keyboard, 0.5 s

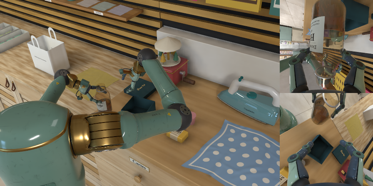R -113 673 971, -54 81 25, -26 -44 86, 50, tips 0 -31 96, 0 31 97. L -212 718 964, 86 47 -21, 24 0 97, 51, tips 0 32 96, 0 -30 97. Camera 877, -5 59 80, 100 8 0

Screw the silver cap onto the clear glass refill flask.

R> d57 f38 s3 i9 q29 l18 z3 thumb 0 -1 0 index 0 1 0 L> x15
